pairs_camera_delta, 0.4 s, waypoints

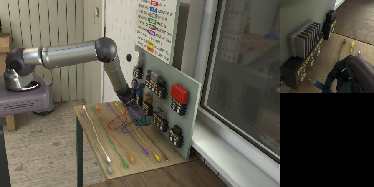R 30 166 1419, 33 78 52, 42 37 -83, 0, tips 18 34 107, 19 54 109, 6 45 62, -10 43 56, -22 42 50. Base. Camera 742, 7 -92 -39

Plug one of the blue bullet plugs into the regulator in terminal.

position x=+12 y=-1 z=+4 rotation rx=+0.0 ry=+0.0 rz=+0.1 thumb thumb_x=+0 thumb_y=+3 thumb_z=-2 index index_x=+1 index_y=-7 index_z=-4 middle middle_x=+0 middle_y=+0 middle_z=+1 ring ring_x=+0 ring_y=+0 ring_z=+0 little little_x=+1 little_y=+0 little_z=+0 | base forward=+0 left=+0 turn_left=+0.0
